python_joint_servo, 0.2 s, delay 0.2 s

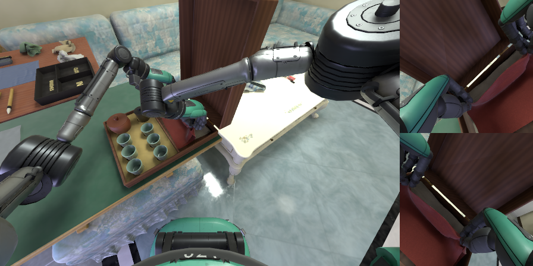R joints 112 3 -110 95 -109 100 -43, 488 28 836, 4 -4 -100, 70 -72 6, 0, tips 15 40 125, 21 52 126, 4 50 126, -12 47 122, -28 49 110. L joints 63 26 -32 72 73 -76 -46, 641 129 835, 6 -9 -99, -40 91 -11, 0, tips 12 -45 124, 21 -55 127, 4 -58 124, -13 -49 121, -27 -50 109. Torso joints 180. Base. Head 0 42. Camera 171 0 1213, 59 0 -81, 0 -100 0
right.servo_j([1.956, 0.051, -1.919, 1.653, -1.897, 1.737, -0.753])
right.gripper.move(0.000)
right.move_thumb(0.015, 0.040, 0.125)
right.move_index(0.021, 0.052, 0.126)
right.move_middle(0.004, 0.050, 0.126)
right.move_ring(-0.012, 0.047, 0.122)
right.move_little(-0.028, 0.049, 0.110)
left.servo_j([1.091, 0.456, -0.561, 1.256, 1.273, -1.331, -0.797])
left.gripper.move(0.000)
left.move_thumb(0.012, -0.045, 0.124)
left.move_index(0.021, -0.055, 0.127)
left.move_middle(0.004, -0.058, 0.124)
left.move_ring(-0.013, -0.049, 0.121)
left.move_little(-0.027, -0.050, 0.109)
torso.move(0.180)
base.move(0.000, 0.000, 0.000)
head.move(-0.001, 0.734)

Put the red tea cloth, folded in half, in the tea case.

right.servo_j([1.952, 0.052, -1.938, 1.648, -1.911, 1.734, -0.756])
right.move_thumb(0.017, 0.060, 0.117)
right.move_index(0.020, 0.039, 0.121)
right.move_middle(0.005, 0.045, 0.123)
left.servo_j([1.087, 0.438, -0.559, 1.232, 1.275, -1.306, -0.817])
left.move_thumb(0.017, -0.062, 0.118)
left.move_index(0.020, -0.039, 0.121)
left.move_middle(0.004, -0.056, 0.124)
head.move(0.001, 0.734)
